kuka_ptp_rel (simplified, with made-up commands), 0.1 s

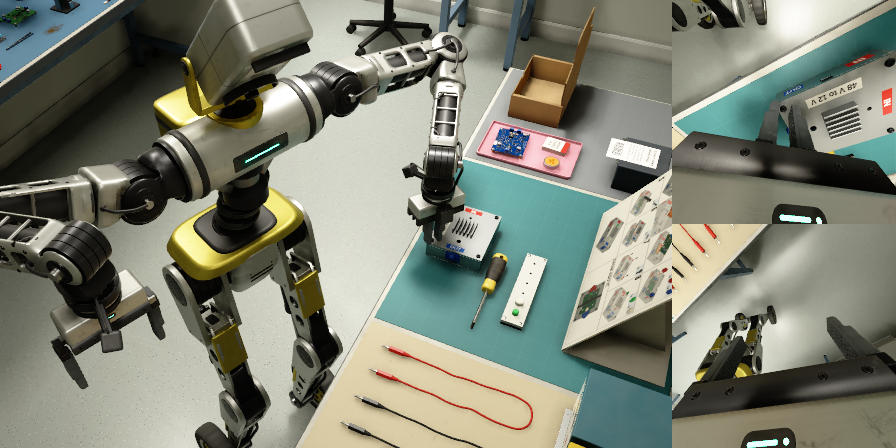R joints 10 111 13 112 119 -103 25, 310 -394 1199, 0 0 -100, 0 -100 0, 110. L joints 7 84 -31 136 68 -79 -145, 265 311 909, 0 0 -100, 28 96 0, 15. Torso joints 468. Base. Camera 936 -515 2005, -54 45 -71, 65 76 -2

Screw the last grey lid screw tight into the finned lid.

L: PTP_REL {A1 -0.30, A2 -0.24, A3 0.45, A4 -0.03, A5 0.00, A6 -0.33, A7 12.65}
